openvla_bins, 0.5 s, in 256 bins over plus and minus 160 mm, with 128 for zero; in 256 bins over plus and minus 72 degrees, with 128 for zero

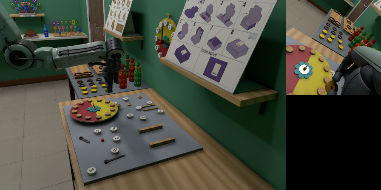R -163 -22 1093, -2 91 41, -23 -41 88, 11, tips 23 35 129, 24 75 131, 8 54 76, -13 51 68. Base. Camera 610, 2 -91 -42

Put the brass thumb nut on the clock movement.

74 159 181 129 90 110 0 128 128 128 128 128 128 128 128 128 128 128 128 128 128 128
